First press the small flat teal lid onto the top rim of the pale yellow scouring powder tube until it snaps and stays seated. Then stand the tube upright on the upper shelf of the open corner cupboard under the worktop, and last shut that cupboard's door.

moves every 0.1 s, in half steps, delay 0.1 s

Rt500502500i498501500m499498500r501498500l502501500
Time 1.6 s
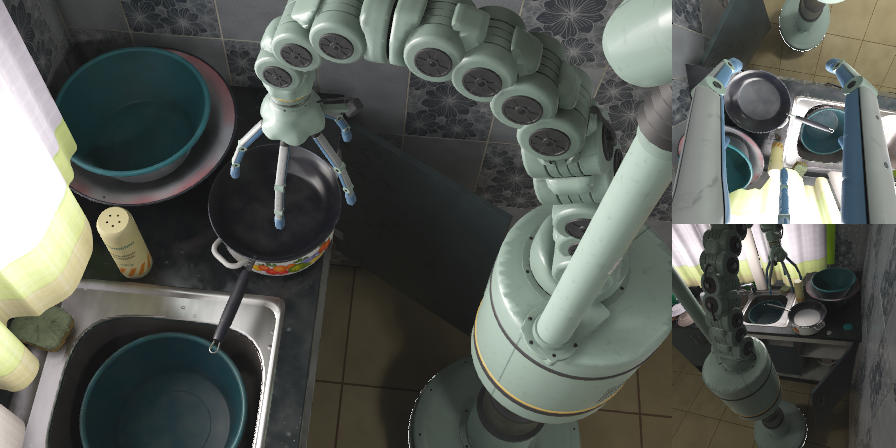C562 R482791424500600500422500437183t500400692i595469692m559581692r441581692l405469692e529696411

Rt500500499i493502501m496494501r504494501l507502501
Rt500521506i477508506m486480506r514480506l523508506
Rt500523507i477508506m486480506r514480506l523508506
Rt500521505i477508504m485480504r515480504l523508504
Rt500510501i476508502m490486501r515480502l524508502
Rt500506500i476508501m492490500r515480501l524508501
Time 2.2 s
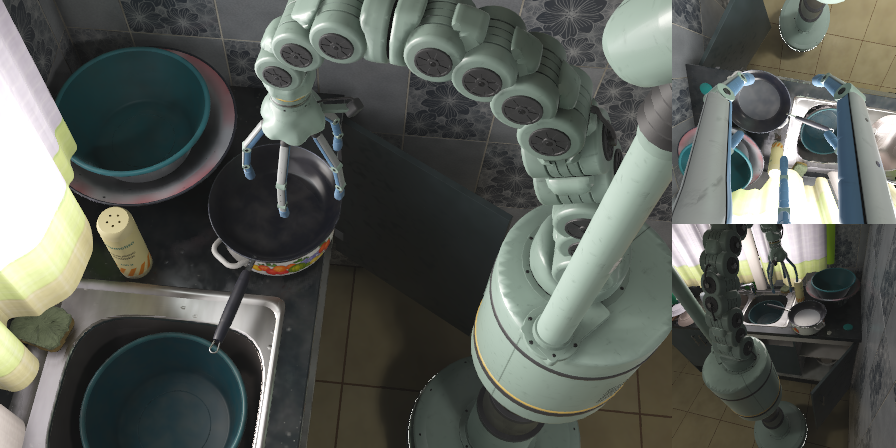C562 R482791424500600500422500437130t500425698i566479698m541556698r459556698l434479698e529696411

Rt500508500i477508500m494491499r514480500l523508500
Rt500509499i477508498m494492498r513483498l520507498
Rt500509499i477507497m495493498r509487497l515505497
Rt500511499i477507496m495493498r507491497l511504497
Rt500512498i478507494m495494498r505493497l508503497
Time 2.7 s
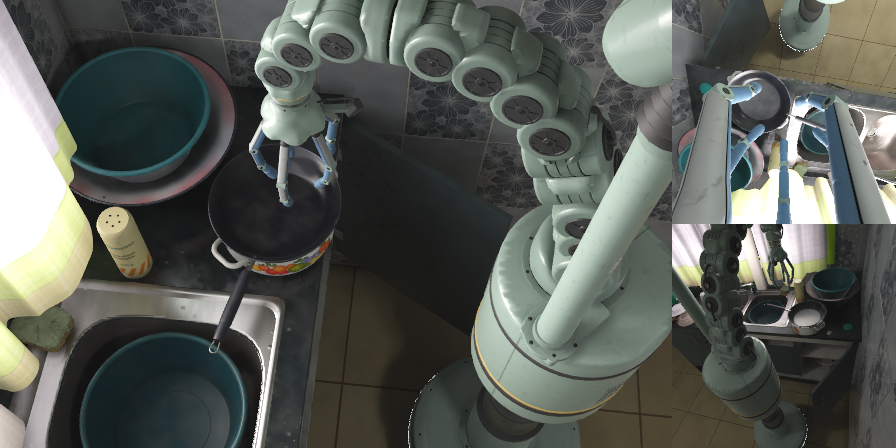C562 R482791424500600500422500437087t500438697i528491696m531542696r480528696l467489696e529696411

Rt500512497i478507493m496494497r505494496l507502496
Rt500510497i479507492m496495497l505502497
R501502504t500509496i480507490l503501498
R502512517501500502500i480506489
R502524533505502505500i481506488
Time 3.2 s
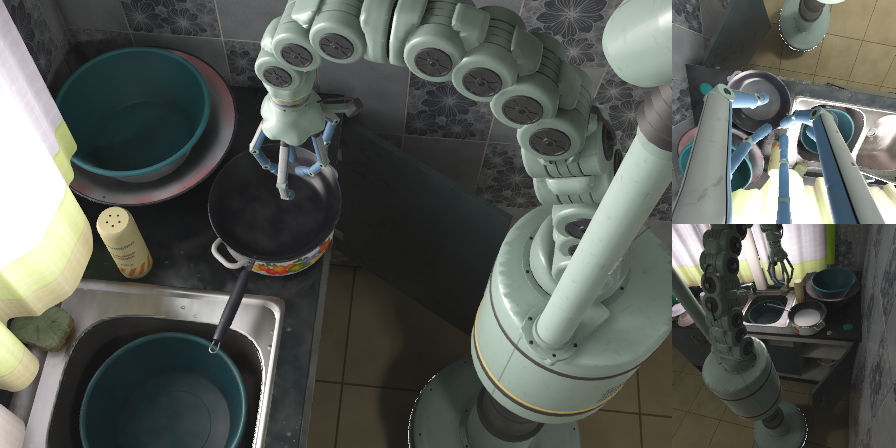C562 R482791425500600500422500437062t500457692i494502684m525534692r485521692l476492692e530696412

R503538552508502508500t500501500i482506487
R503550571512502511500i484505487
R506560582512504511500i489504489
R506564588514504512500i493502491
R508566591515504512500i496501492
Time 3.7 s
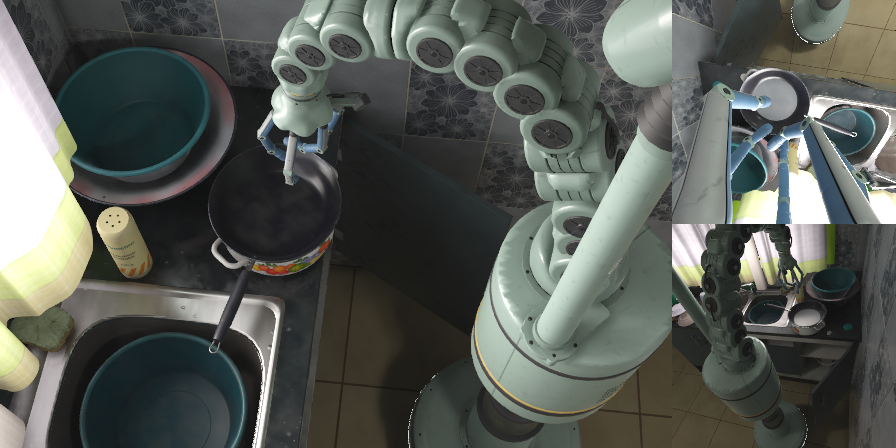C562 R482803442492599508421499439060t500459691i469510665m525534692r485521692l476492691e531701420

R508566591515504514500i497501493
R505564592515504514500i497501493
R505566592515502514500i498501493
R503566594515502514500i498501493
R505568592515504514500i498501493
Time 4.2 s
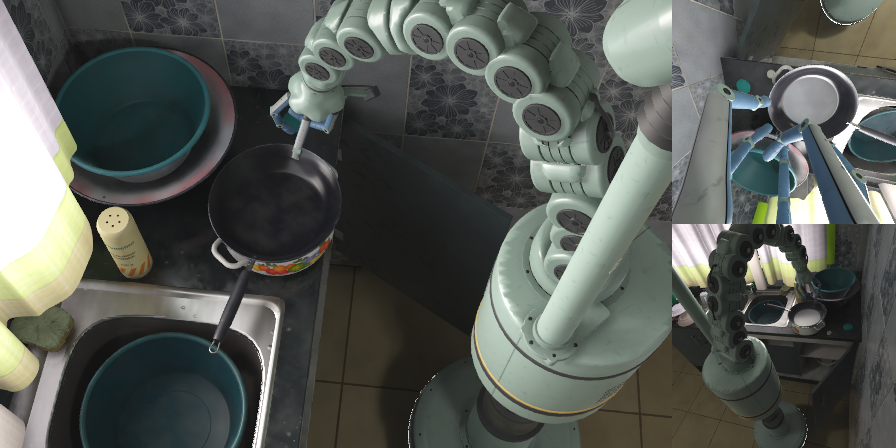C562 R483820466482596520419497441060t500459691i464512652m525534692r485521692l476492691e532711433

R505570592515504514500i499500493
R506568590515502514500i499500493
R505568592514502516500i499500493
R503570592513502516500i499500492
R502572589513502516500i499500492
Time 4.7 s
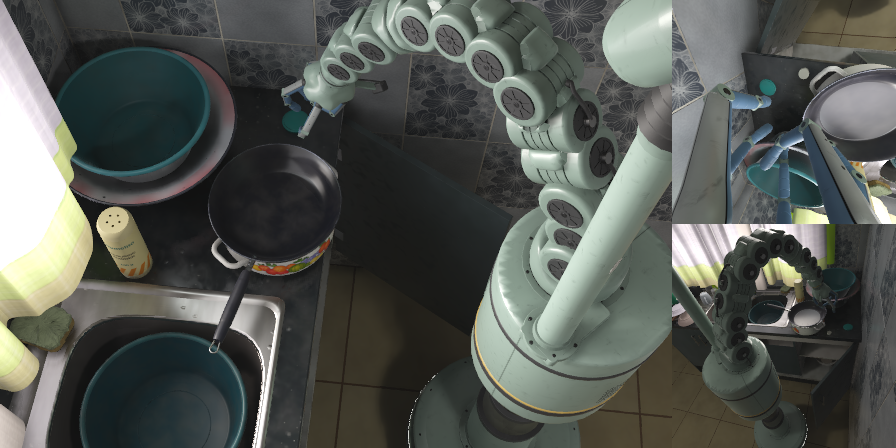C562 R484838490472591530418494443060t500459691i462512641m525534692r485521692l476492691e531726448

R501576585511502515500i499500492
R497578584511500515500i500500492
R493580575509500515500i500500492
R491570551505500512500i500500493
R487556534504500509500i501500493
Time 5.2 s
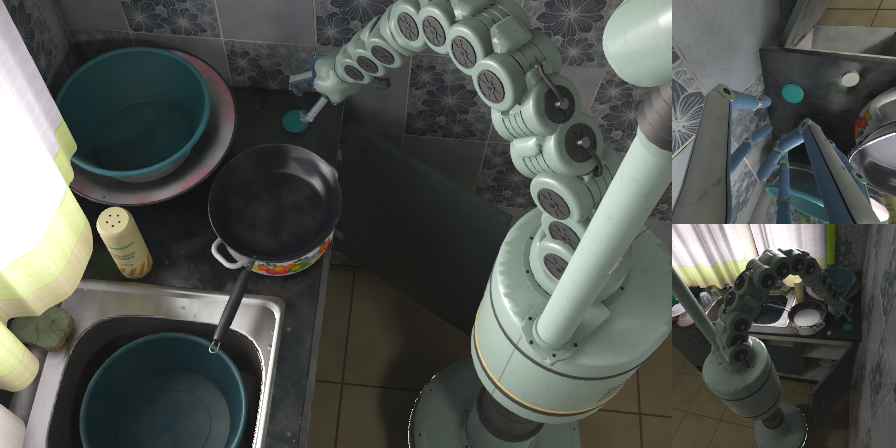C562 R483857511462585536419488443060t500459691i461513627m525534692r485521692l476492691e533747464

R486550523502498507500i501500493
R484550523502498507500i501500493
R484560514500498506500i501500494
R479566509500498506500
R479558503
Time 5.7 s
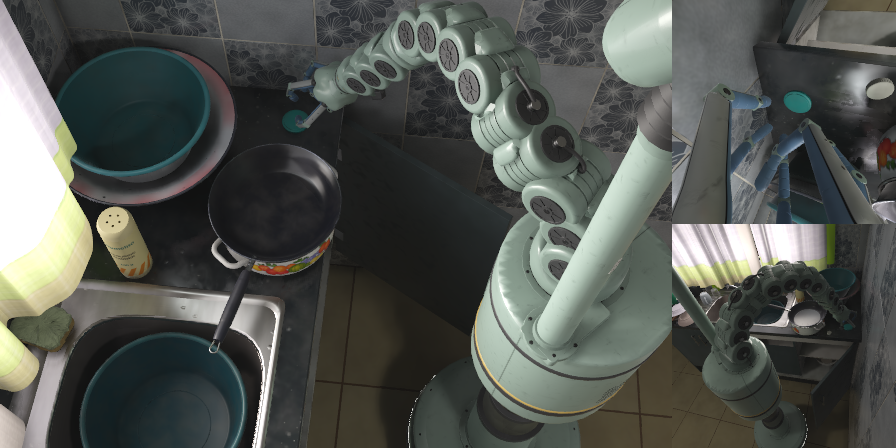C562 R479871516457582537421484441060t500459691i463512617m525534692r485521692l476492691e531763469

R484538496497498503500
R489516495
hold
R498504500
hold
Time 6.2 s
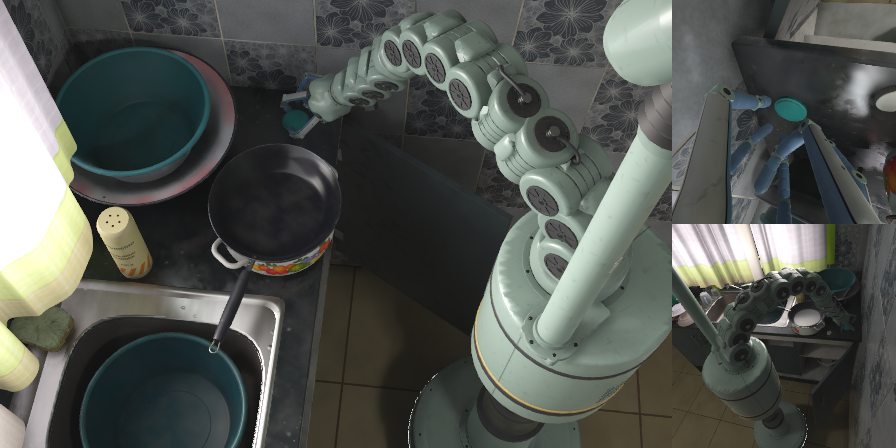C562 R476878515455582535422482441060t500459691i463512616m525534692r485521692l476492691e529768469

hold
hold
hold
R500502500
R496506499
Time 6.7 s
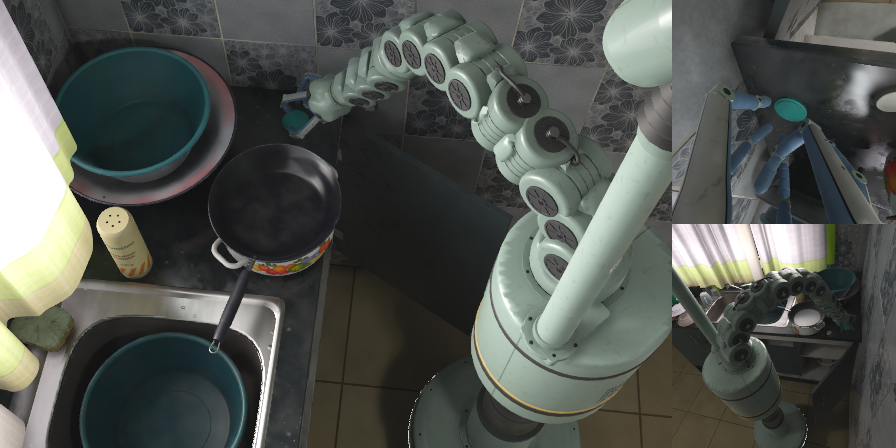C562 R476878516454582535422482441060t500459691i463512616m525534692r485521692l476492691e529768469

R494510500
R493510502
R493510502
R493508504
R493508504
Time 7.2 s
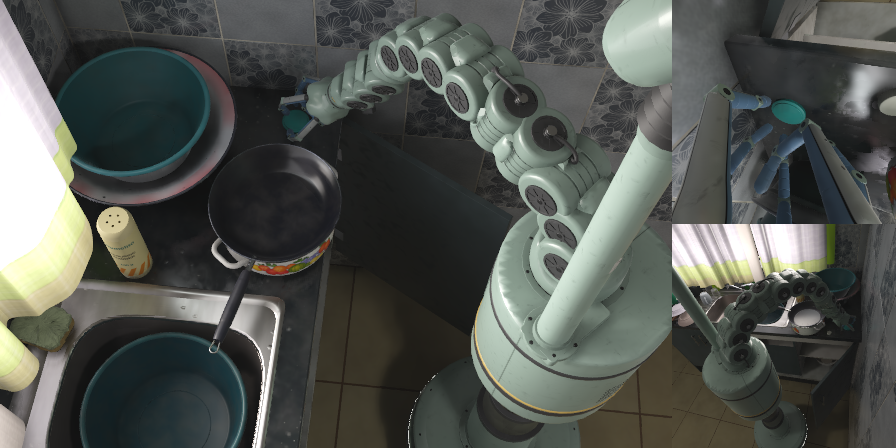C562 R474881515455582535422482441060t500459691i463512616m525534692r485521692l476492691e527771469

R492506506
R492506506500500498500
R494508507
R495510505500500500500
R495512503
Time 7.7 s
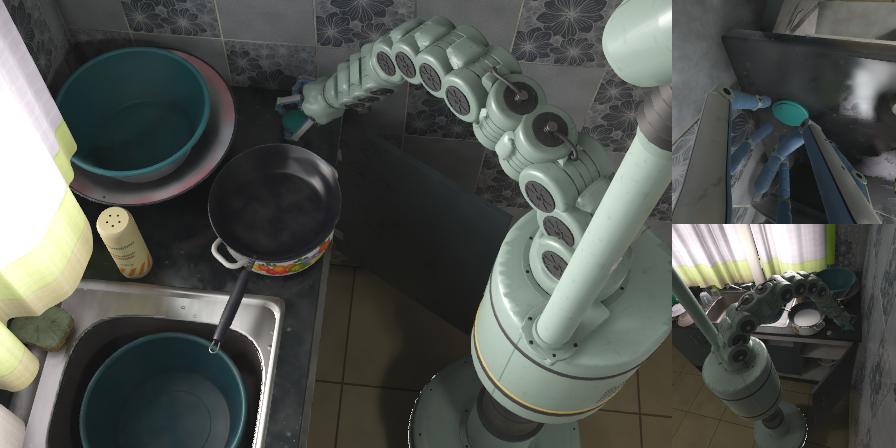C562 R472883517455582535422483440060t500459691i463512616m525534692r485521692l476492691e526773470

R495510505
R495510505
R495508505
R500500500
hold
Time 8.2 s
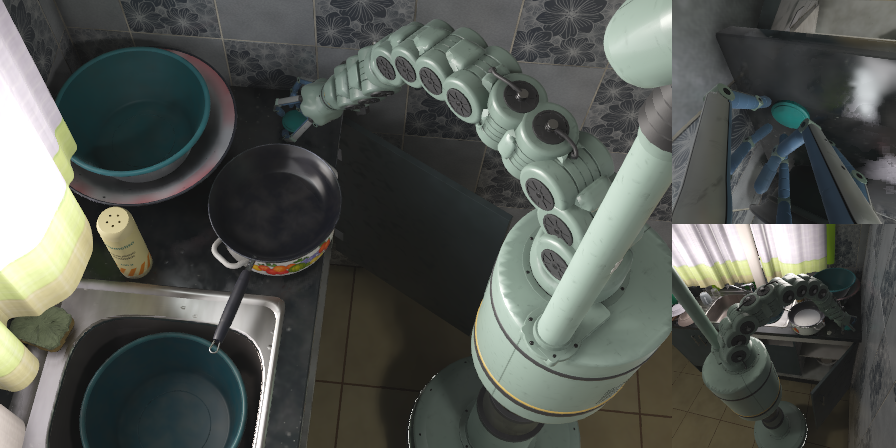C562 R472885518455582535422482440059t500459691i463512616m524533691r485521692l476492691e525775470

R500500500m501501501
hold
Rm501502501
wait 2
R500500500
R500498500m502502500
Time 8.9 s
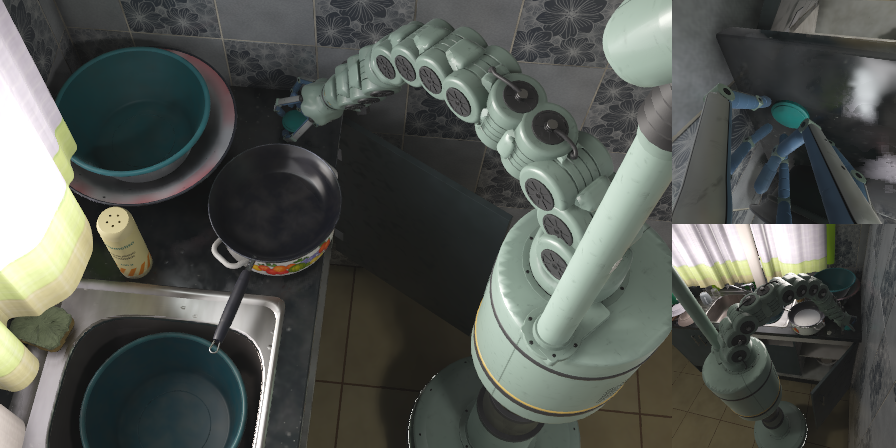C562 R472884517455582535422482440060t500459691i463512616m524533692r485521692l476492691e526775470

Rm502502499
Rm500501499
Rm499499500
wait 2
Rt500509500m492489501
hold
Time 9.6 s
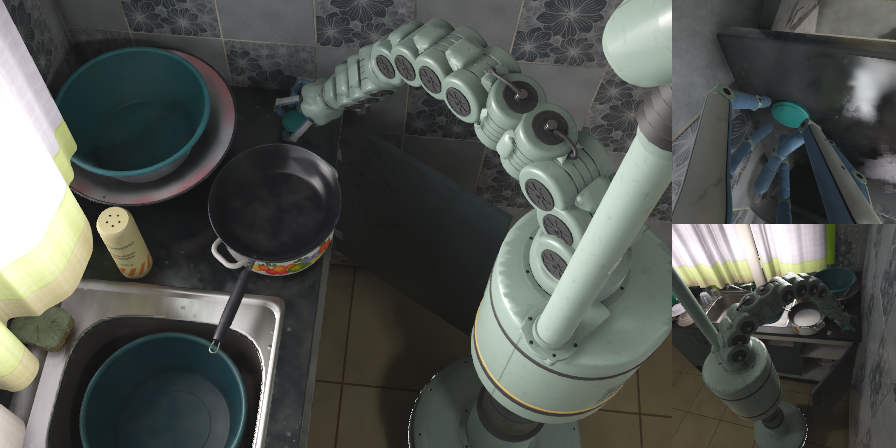C562 R472884517455582535422482440060t500459691i463512616m525534692r485521692l476492691e525774470

Rm492489500
Rm491488499
Rt500503500m491487499
Rt500505499m490487498
Rt500509498m491487496
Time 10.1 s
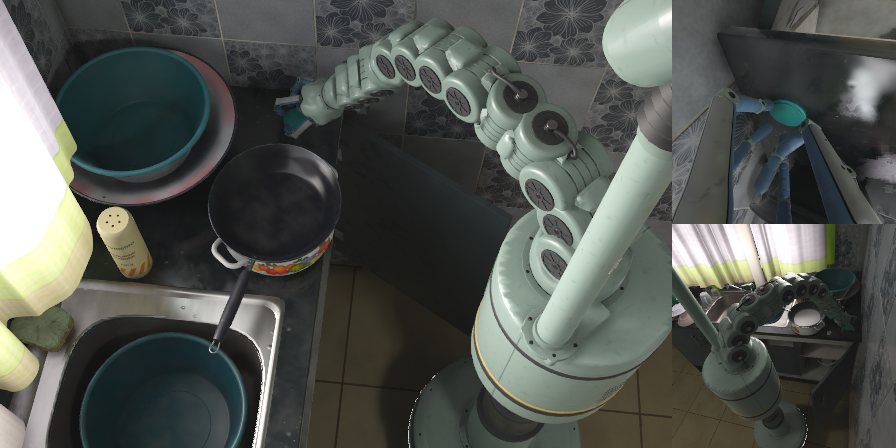C562 R472884518455582535422483440047t500464692i463512616m516522694r485521692l476492691e525774470

Rt500513497m491488496
Rt500516496
Rt500519495
hold
R500502500
hold
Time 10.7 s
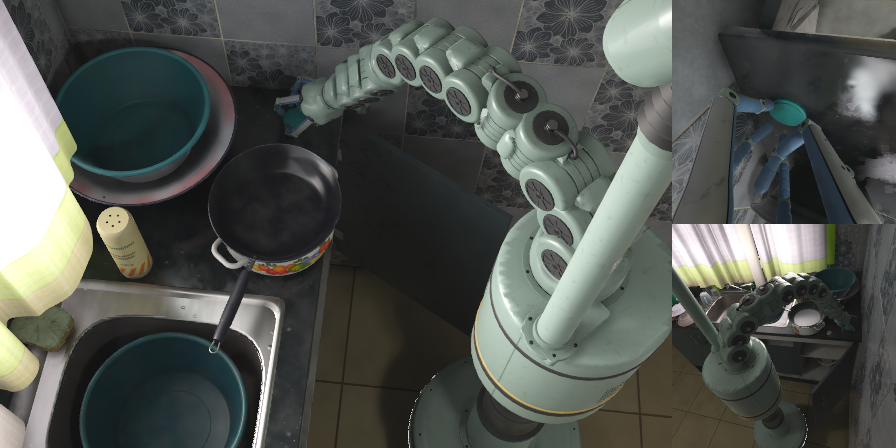C562 R472884518455582535422482441047t500466692i463512616m517523695r485521692l476492691e526774470

R500496500
R500482500
R500464498500502500500
R501448494500504500500
R499430487500506500500
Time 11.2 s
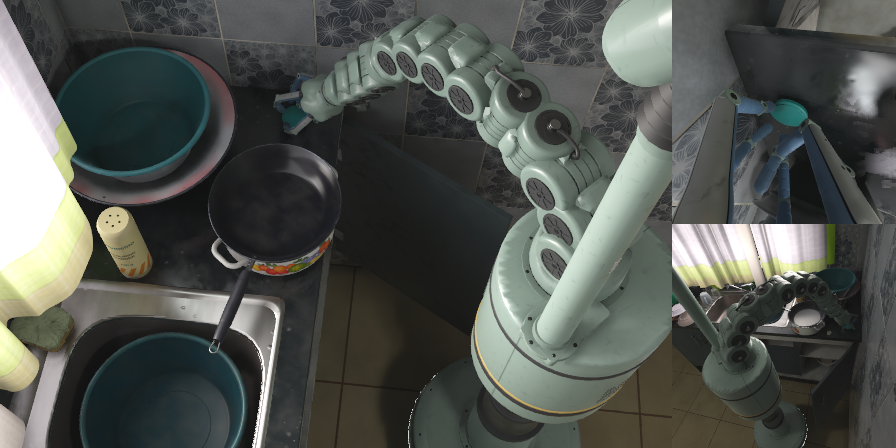C562 R472879517455582536421482441047t500468692i463512616m518525696r485521692l476492691e526768469

R497412481502506500500
R490406466500506500500
R482410450
R466420431
R458430423500496498500
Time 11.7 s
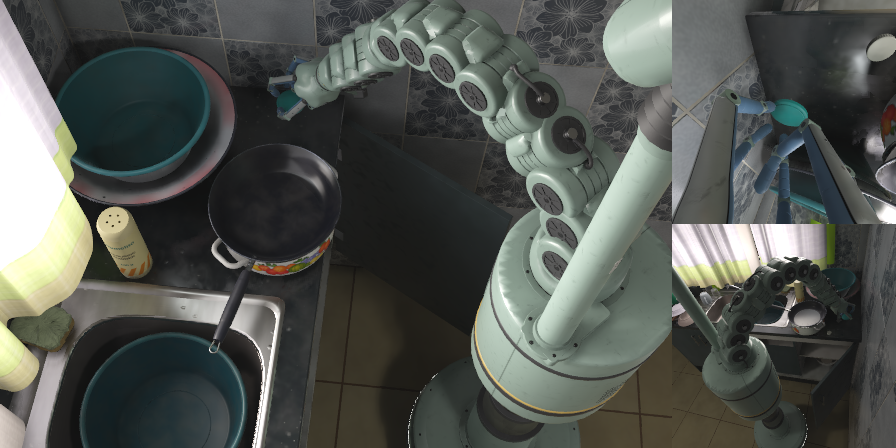C562 R469857510456581538419482445047t500468692i463512616m518525696r485521692l476492691e524747457

R451438417499494498500
R447446416499492498500
R443450417498490500500
R440452419500490500500
R438458418500490500500
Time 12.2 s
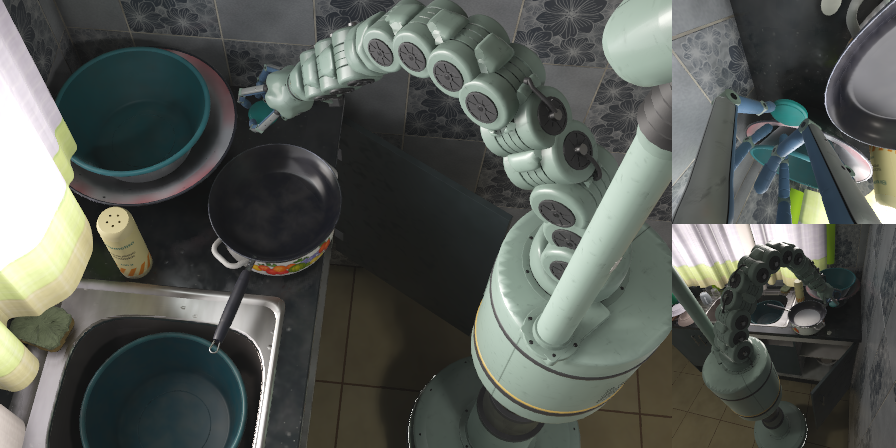C562 R456841489455582535422483440047t500468692i463512616m518525696r485521692l476492691e519735443

R433460421500488500500
R432462421498486500500
R429466422498486500500
R427468423500486500500
R422472426502486500500
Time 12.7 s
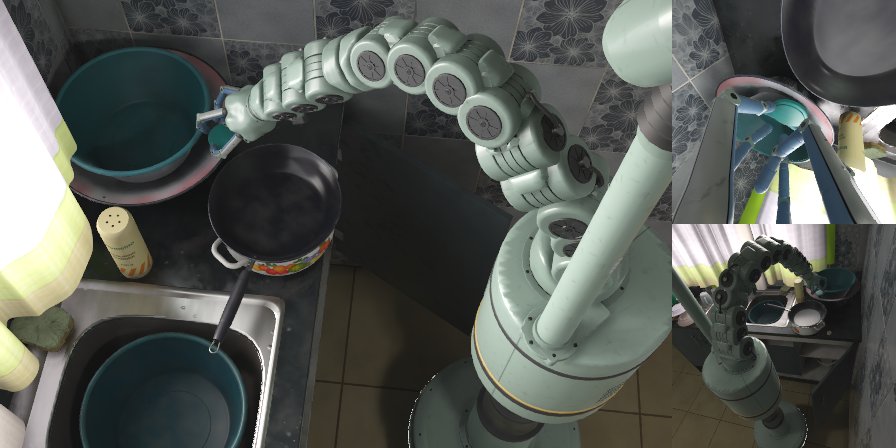C562 R438831468451582529429482431047t500468692i463512616m518525696r485521692l476492691e513732432

R421476428502486500500
R419476430502486500500
R418480432500488500500
R416484431500486500500
R414486433501486502500
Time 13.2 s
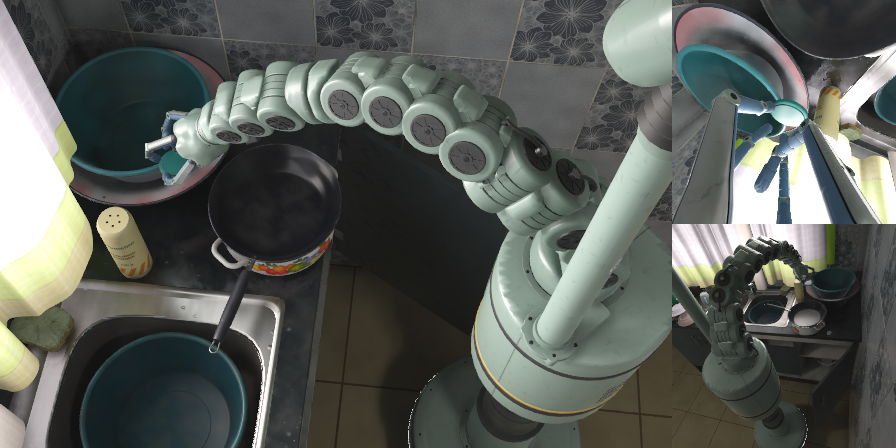C562 R417826449449583523438483423047t500469692i463512616m518525696r485521692l476492691e501736416

R416488433501486502500
R421490437501486502500
R429496445500488502500
R446498459500490502500
R464498472
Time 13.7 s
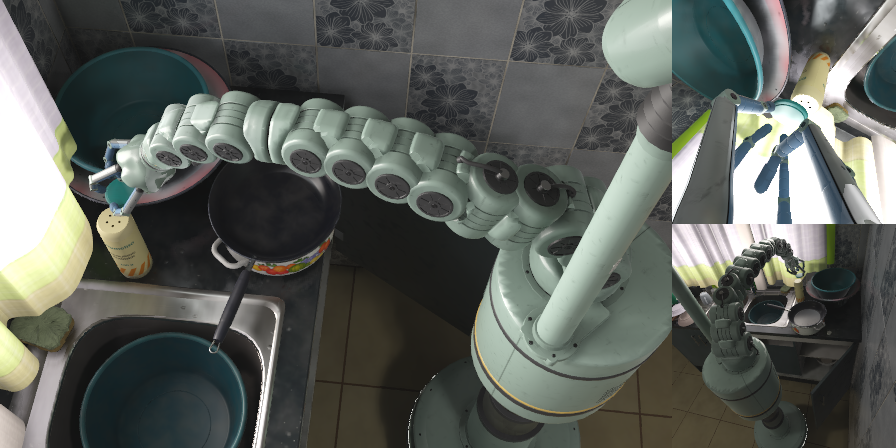C562 R397823432446583517448483416047t500469692i463512616m518525696r485521692l476492691e488747406

R479500484500496502500
R492500492
R494500499
hold
hold
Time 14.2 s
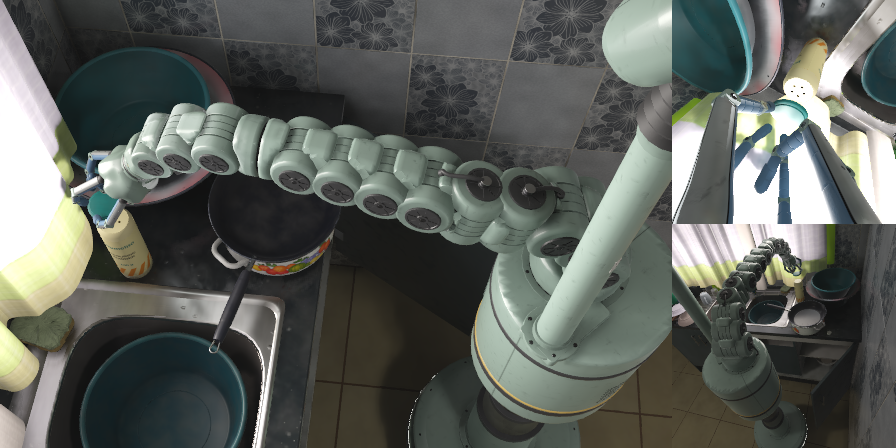C562 R393823429445582515450482415047t500469692i463512616m518525696r485521692l476492691e486751405

hold
hold
hold
R502518500
R504536501496500501500
R503546503
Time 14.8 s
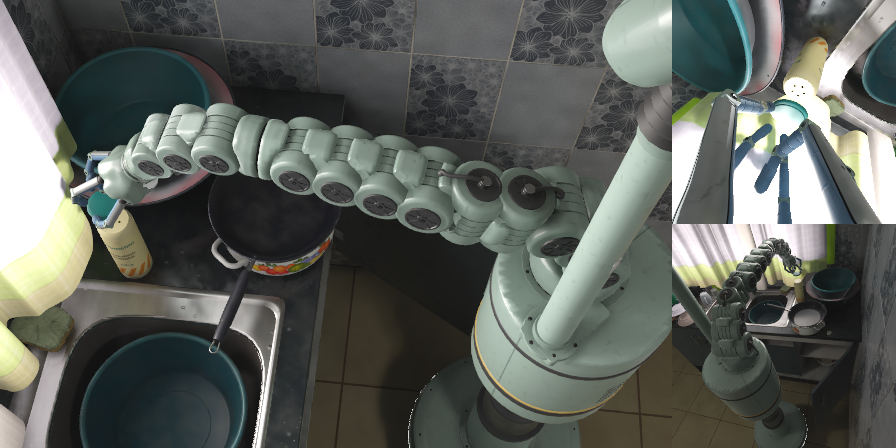C562 R393825429445582515450482415047t500469692i463512616m518525696r485521692l476492691e486752405

R505542505494500500500
R504536501
R501528502496500501500
R500520500
R500512500
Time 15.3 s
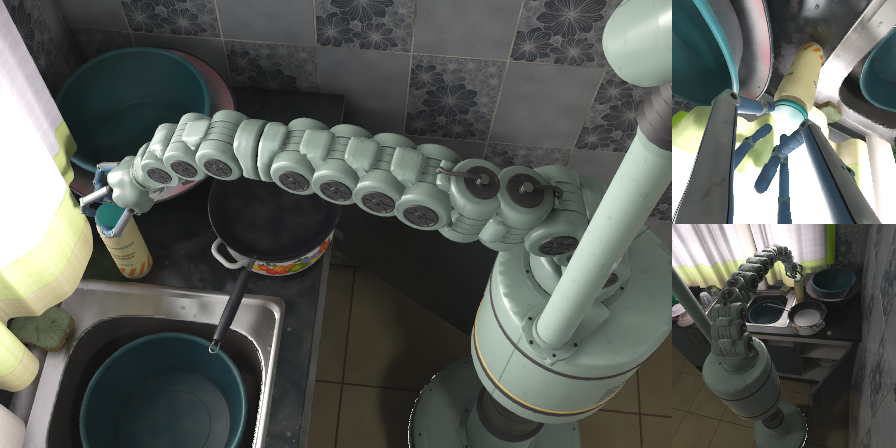C562 R393835430444582511450478416047t500469692i463512616m518525696r485521692l476492691e486756408

R500506498
hold
hold
hold
Rt500480500m511515501
Rt500479500m511516501
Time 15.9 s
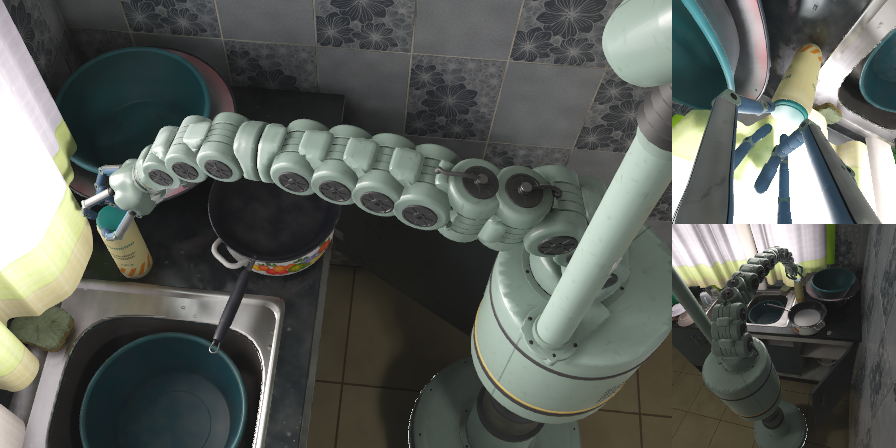C562 R393836429444582511451478416047t500469692i463512616m518525696r485521692l476492691e486756408

Rt500477501m513517502
Rt500485499m507510498
Rt500496499m504506496
Rt500501500
Rt500505500m500500497
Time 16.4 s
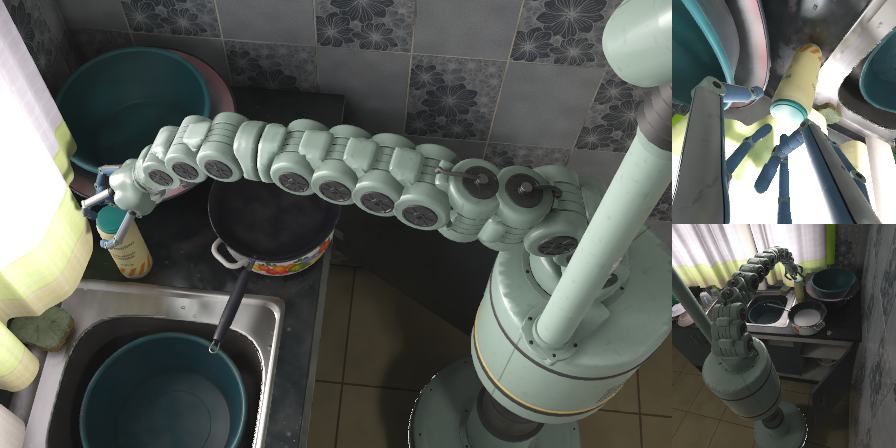C562 R393836429444582511451478416079t500443691i463512616m532544694r485521692l476492691e486756408

hold
hold
hold
R511506499504500499500e507496487
R522512495511500499500
R527516490513500497500
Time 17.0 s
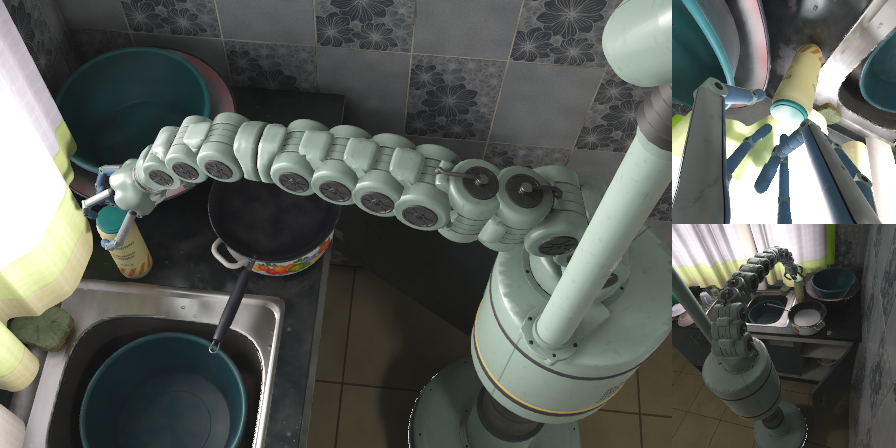C562 R395837430444582513451480415076t500447691i463512616m531543692r485521692l476492691e487755406

R525518492511500497500
R512514495
R507516496502500499500
R504516501
R504520501r501498500
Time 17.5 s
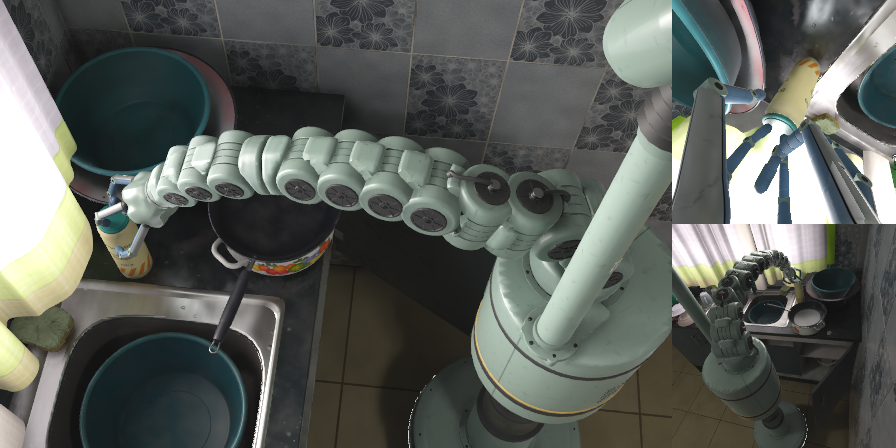C562 R399840428445582518451486414077t500447691i463512616m531543692r484522691l476492691e488754403

R502526499r503496500
R504530499r504495500
Rr505493500l502501501
Rr506492500
R502518500r507491500l503501501
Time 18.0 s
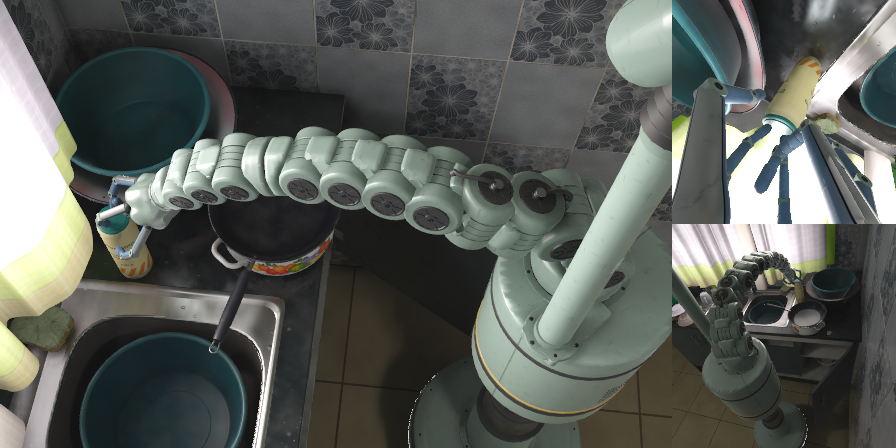C562 R399840428443580518451484414077t500447691i463512616m531543692r484522691l476492691e489754403

R500508502r508489499
R500496502r501498499l501500499
R501486502r501499498
R499476504r499501496
R498474501r499502499
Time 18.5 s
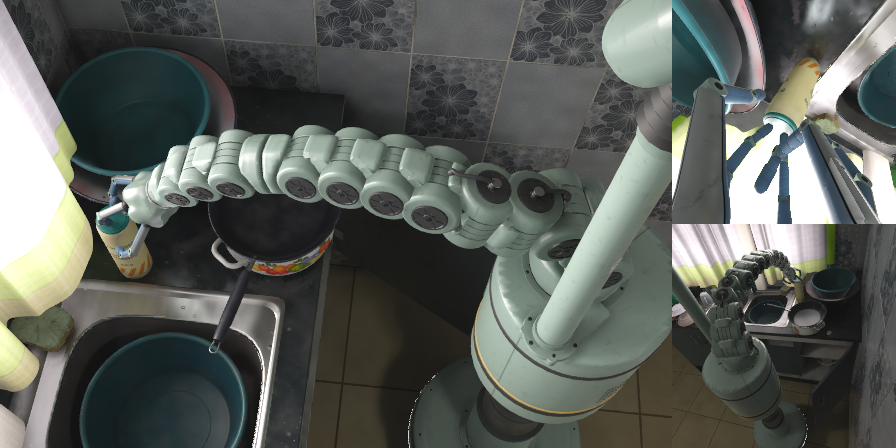C562 R399838428445582518451486414074t500447691i463512616m531543692r486519691l477493691e489752403

R500486500r499501501
hold
hold
R498498500
hold
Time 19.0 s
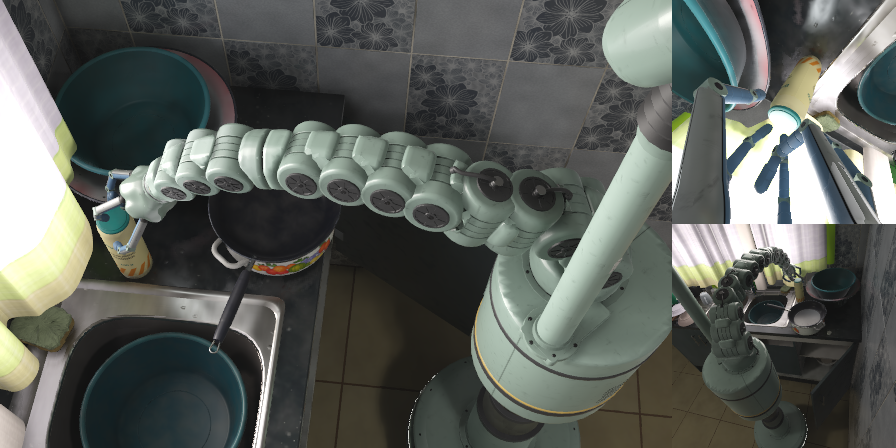C562 R399836428446582518450486414076t500447691i463512616m531543692r485520691l477492691e489751403

Rm508511499r490513501l484495501
Rr487517503l478493504
Rr487517502l478493503
Rm502503500r488516500l477493501
Rr490514499l477493500
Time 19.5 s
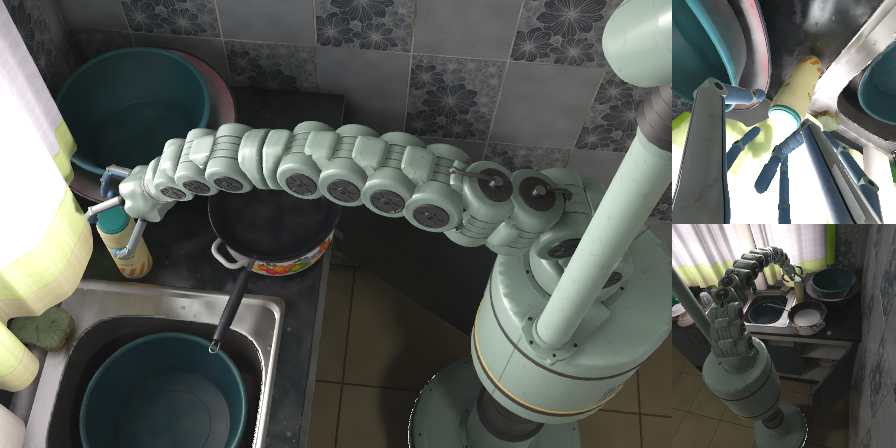C562 R399835428446582518450486414101t500447691i463512616m539554691r471540694l451484694e489751403

Rr490514498l477493499
Rl479493498
Rr496505499l483495498
Rl487496499
Rl491497499
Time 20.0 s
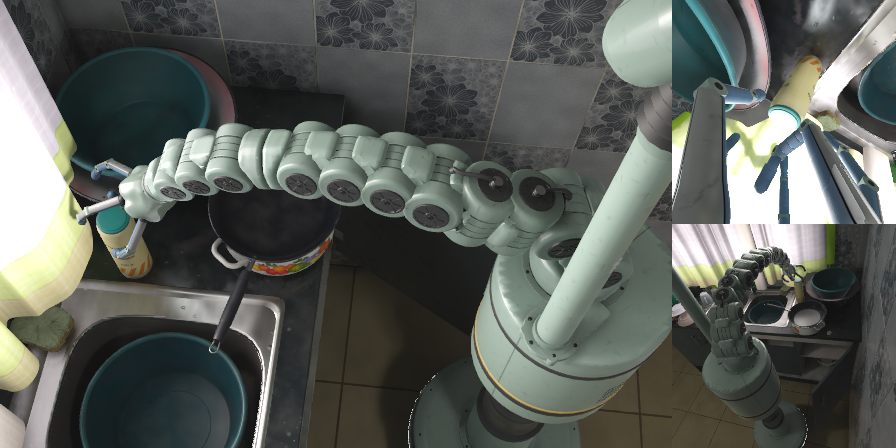C562 R399835428446582518450486414113t500447691i463512616m539554691r461554692l419474693e489751403

Rl492497499
Rl492497499
Rl493498499
Rl493498499
Rl493498499
Re499494506
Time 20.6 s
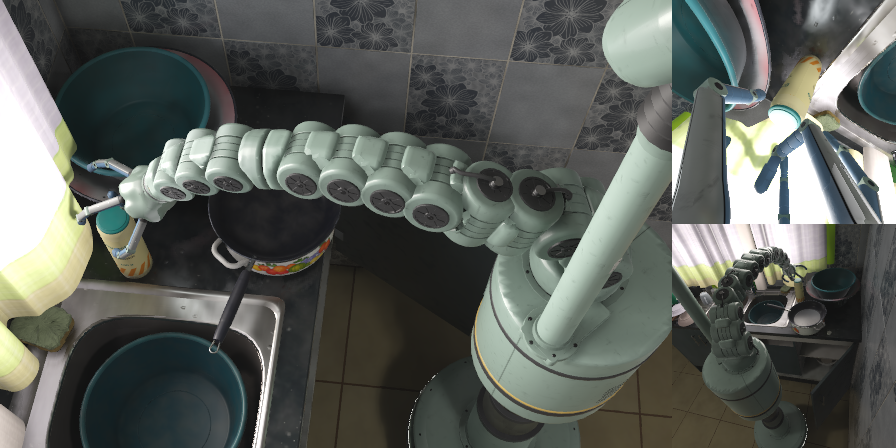C562 R399835428446582518450486414113t500447691i463512616m539554691r461554692l405469691e489751403

hold
Re499490512
hold
hold
R509506498506504501500e503492497
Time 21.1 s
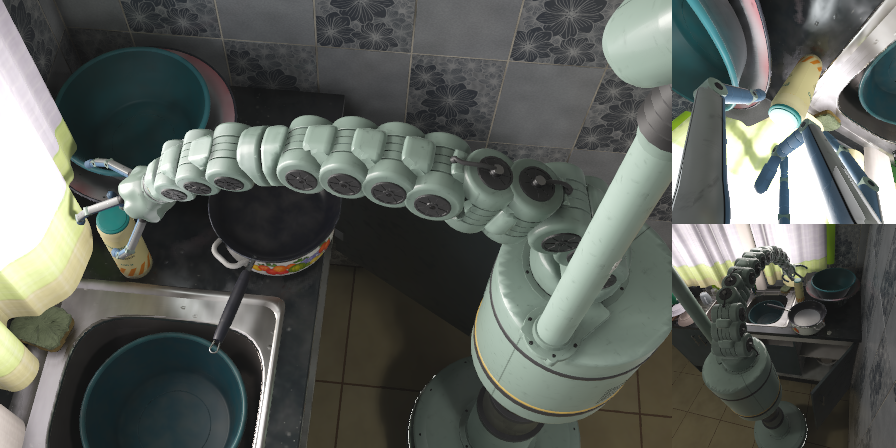C562 R399835428446582518450486414113t500447691i463512616m539554691r461554692l401468690e488749405

R514512495511508505500
R516520487516512508500
R511524472518514509500
R507530465522516512500
R508534469523516514500
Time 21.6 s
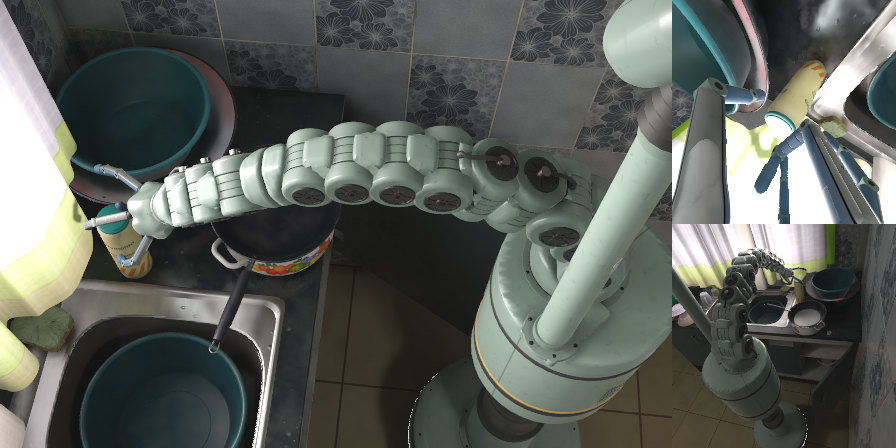C562 R401839426444576533443494418113t500447691i463512616m539554691r461554692l401468690e489751394

R504534470525516515500
R501534473525516517500e500578442
R500540477522516518500e502588451
R501542482522516518500
R498536491521514516500
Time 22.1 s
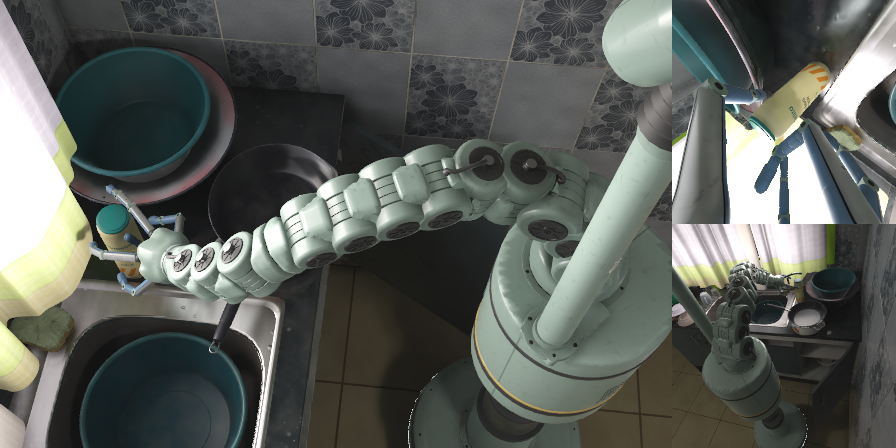C562 R402848420441558556433502426113t500447691i463512616m539554691r461554692l401468690e489772380

R496532499517510515500
R490528508513508514500
R486530515511506513500
R480524524509504513500e493566502
R478524529508502510500
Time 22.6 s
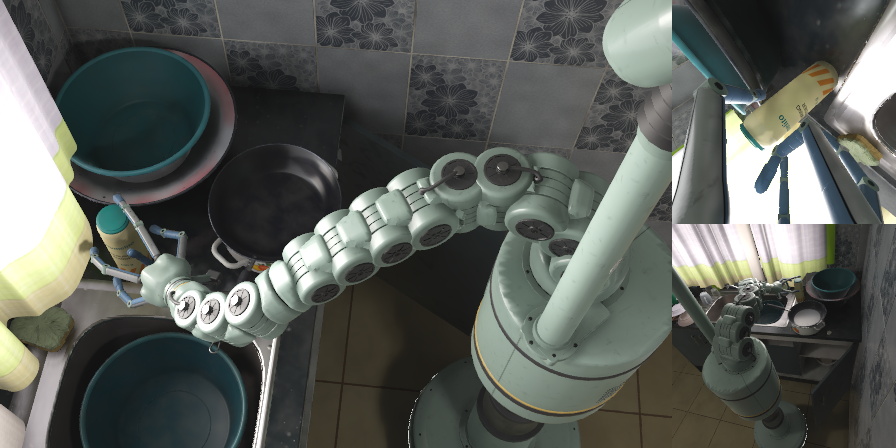C562 R400855422440544567427502432113t500447691i463512616m539554691r461554692l401468690e489792379

R480520528506502508500e490544499
R483516525504502507500e491534496
R489506512e495518497
Re498508500
R500500502
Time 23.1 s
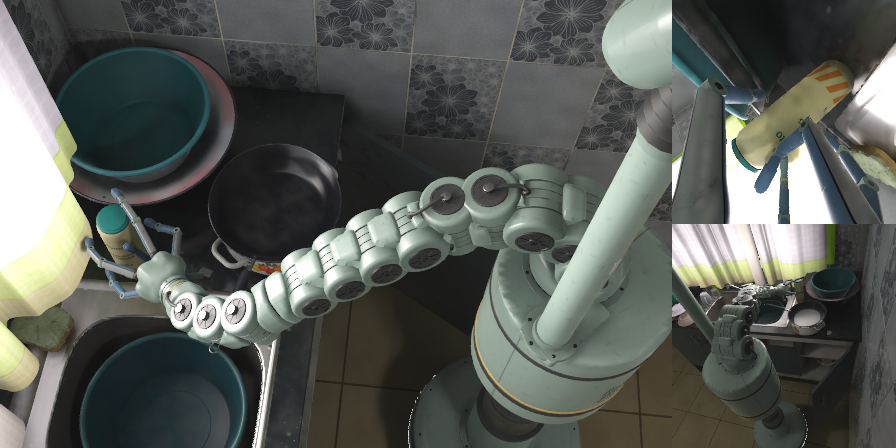C562 R395858428439537570425501434113t500447691i463512616m539554691r461554692l401468690e487800379

hold
hold
hold
Rt500514501m492489500r508489500
Rt500519501m487483500r513482500
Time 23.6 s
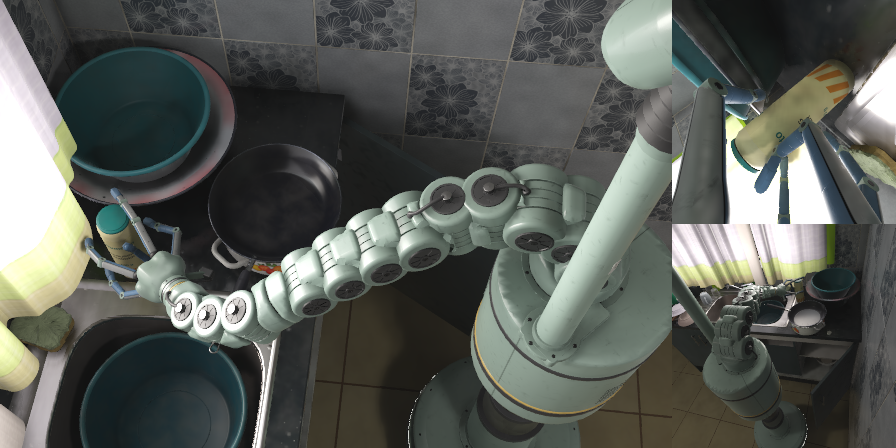C562 R395859428438537569425501433112t500447691i463512616m539554691r461554692l401468690e487800379

Rt500519500m488484500r512483500
Rt500511499m490486500r511485500
Rt500513499m491487500r510486500
Rt500518497m491487500r510486499
Rt500523496m490487499
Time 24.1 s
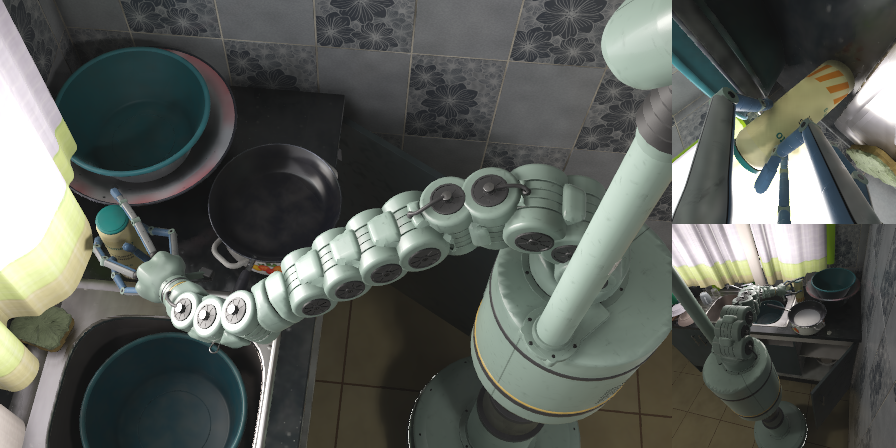C562 R395858428438537569425501433072t500464693i463512616m526536693r473537693l401468690e487800379

Rt500527493
Rt500530491
hold
Rt500529490r510486497
hold
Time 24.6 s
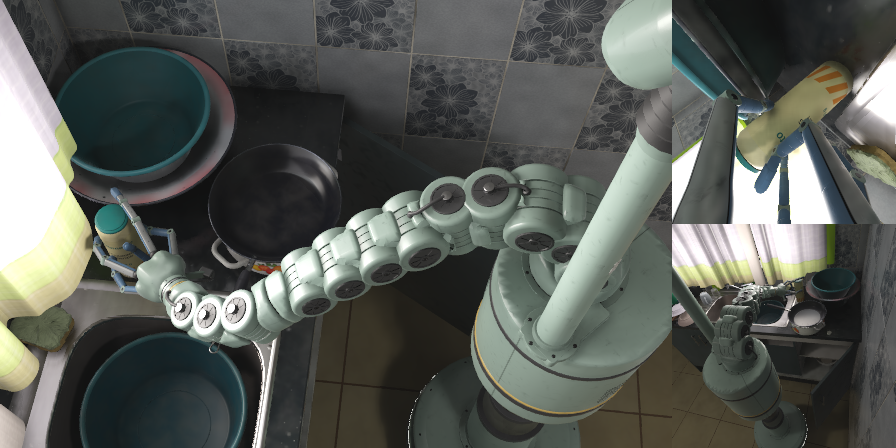C562 R395858428438537569425500434072t500466693i463512616m527537694r472538694l401468690e487800379

hold
R503488497e498476491
R508472494500502500500
R523456483500506500500
R537450476500510500500
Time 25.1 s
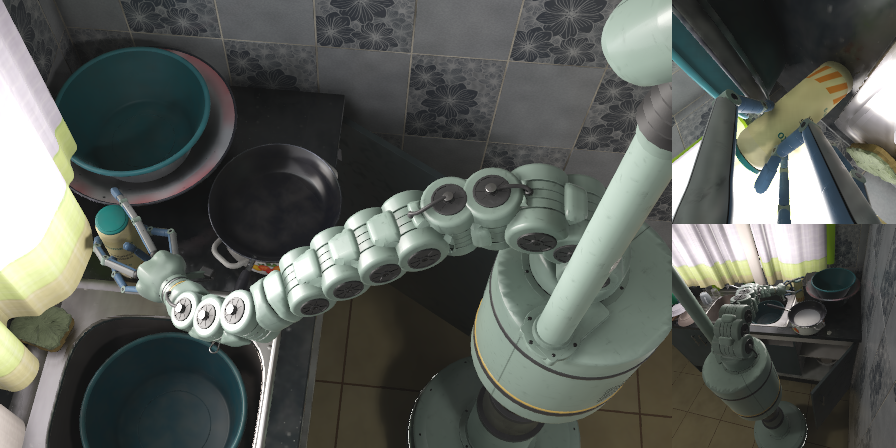C562 R397856427439538570425501434072t500467693i463512616m527537694r472539694l401468690e487793376

R552434474500514500500
R560420482500516500500
R566410500502518500500
R565410512502518500500
R567412521500518500500
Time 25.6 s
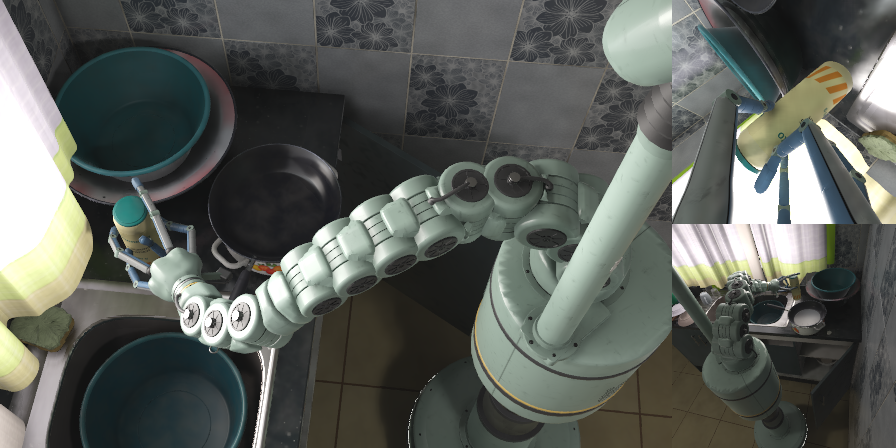C562 R412838424447537576418500443072t500467693i463512616m527537694r472539694l401468690e492770368

R570416526500516500500
R576424532500516500500
R581436539502516500500
R588448543502516500500
R592460544500516500500
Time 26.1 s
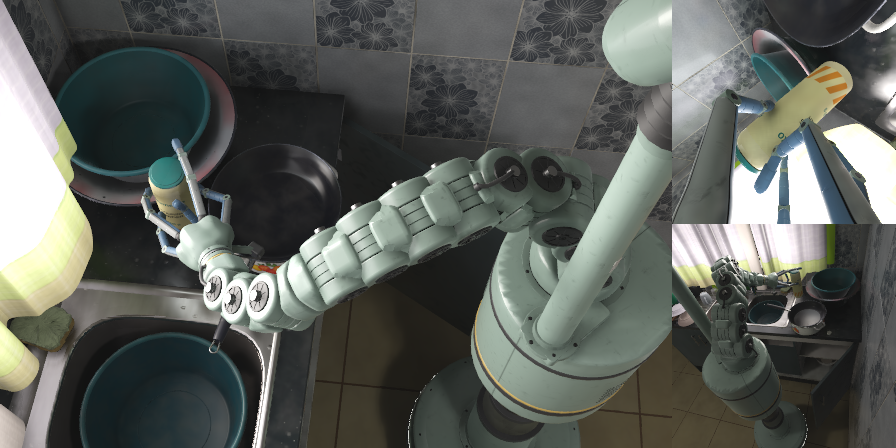C562 R432819433457537582412500453072t500467693i463512616m527537694r472539694l401468690e502750364

R593474547500516498500
R595482549500518498500
R597486549502516499500
R598492546500516500500
R599494548500516500500
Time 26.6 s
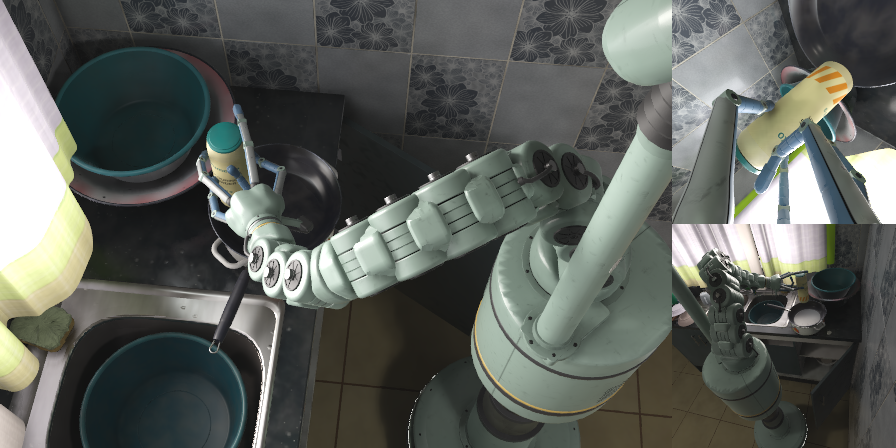C562 R457815445467537587406500465072t500467693i463512616m527537694r472539694l401468690e512743362

R597496548500516500500
R597500548500516498500
R598502546502516499500
R598508546500516500500
R596512543500516500500
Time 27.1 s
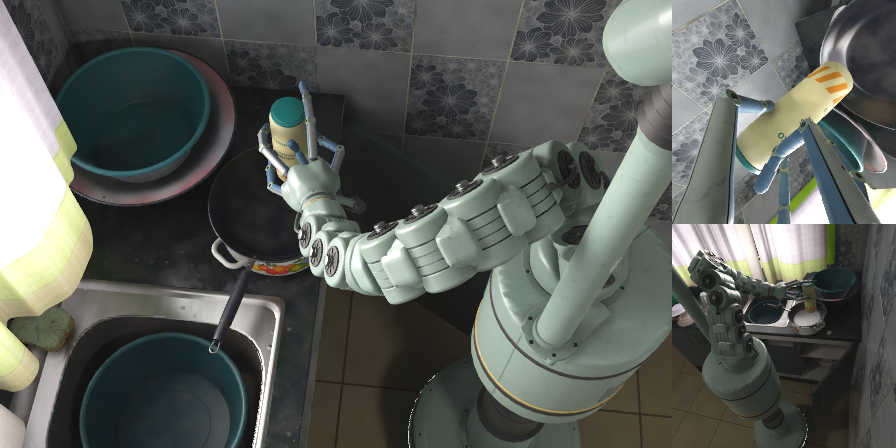C562 R483815458478537590403500476072t500467693i463512616m527537694r472539694l401468690e520745360

R596524543500518498500
R591534538500518498500
R584552534500518498500
R574566527500516500500
R567584519500512500500
